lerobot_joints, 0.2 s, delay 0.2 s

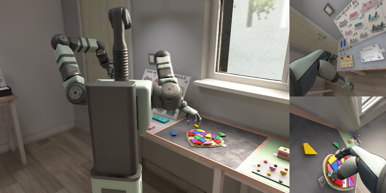R joints 123 -11 -2 107 40 -30 97, 421 -342 61, -5 -15 -99, -26 -95 16, 46, tips 13 10 105, 20 69 106, 5 68 105, -8 34 55. L joints 155 31 39 108 50 -13 -19, 523 204 307, 0 0 -100, -100 0 0, 81, tips 13 10 103, 18 -89 104, 3 -89 105, -11 -90 102. Torso joints 691. Base. Camera -914 -262 661, 94 16 -31, 16 -99 -2
{"right_j1.pos": 122.6, "right_j2.pos": -11.0, "right_j3.pos": -1.9, "right_j4.pos": 106.9, "right_j5.pos": 39.7, "right_j6.pos": -29.6, "right_j7.pos": 96.5, "right_grip.pos": 57, "right_thumb_x.pos": 13.0, "right_thumb_y.pos": 10.4, "right_thumb_z.pos": 104.8, "right_index_x.pos": 19.6, "right_index_y.pos": 69.0, "right_index_z.pos": 105.6, "right_middle_x.pos": 5.3, "right_middle_y.pos": 68.5, "right_middle_z.pos": 105.2, "right_ring_x.pos": -8.3, "right_ring_y.pos": 33.7, "right_ring_z.pos": 55.4, "left_j1.pos": 155.4, "left_j2.pos": 31.4, "left_j3.pos": 39.3, "left_j4.pos": 108.2, "left_j5.pos": 50.2, "left_j6.pos": -12.8, "left_j7.pos": -19.5, "left_grip.pos": 100, "left_thumb_x.pos": 12.6, "left_thumb_y.pos": 10.3, "left_thumb_z.pos": 103.3, "left_index_x.pos": 17.8, "left_index_y.pos": -89.0, "left_index_z.pos": 104.3, "left_middle_x.pos": 3.4, "left_middle_y.pos": -89.5, "left_middle_z.pos": 105.3, "left_ring_x.pos": -10.6, "left_ring_y.pos": -90.1, "left_ring_z.pos": 102.1, "t1.pos": 690.6, "forward.pos": 0.0, "left.pos": 0.0, "turn_left.pos": 0.0}

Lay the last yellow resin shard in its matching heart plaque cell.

{"right_j1.pos": 123.9, "right_j2.pos": -6.7, "right_j3.pos": -8.5, "right_j4.pos": 109.7, "right_j5.pos": 27.6, "right_j6.pos": -2.9, "right_j7.pos": 70.7, "right_grip.pos": 81, "right_thumb_x.pos": 13.0, "right_thumb_y.pos": 0.3, "right_thumb_z.pos": 104.8, "right_index_x.pos": 19.6, "right_index_y.pos": 78.0, "right_index_z.pos": 105.6, "right_middle_x.pos": 5.3, "right_middle_y.pos": 78.5, "right_middle_z.pos": 105.2, "right_ring_x.pos": -8.2, "right_ring_y.pos": 33.7, "right_ring_z.pos": 55.0, "left_j1.pos": 155.4, "left_j2.pos": 31.3, "left_j3.pos": 39.3, "left_j4.pos": 108.1, "left_j5.pos": 50.2, "left_j6.pos": -12.8, "left_j7.pos": -19.5, "left_grip.pos": 100, "left_thumb_x.pos": 12.6, "left_thumb_y.pos": 10.3, "left_thumb_z.pos": 103.3, "left_index_x.pos": 17.8, "left_index_y.pos": -89.0, "left_index_z.pos": 104.3, "left_middle_x.pos": 3.4, "left_middle_y.pos": -89.5, "left_middle_z.pos": 105.3, "left_ring_x.pos": -10.6, "left_ring_y.pos": -90.1, "left_ring_z.pos": 102.1, "t1.pos": 690.8, "forward.pos": -0.1, "left.pos": -0.1, "turn_left.pos": 0.0}
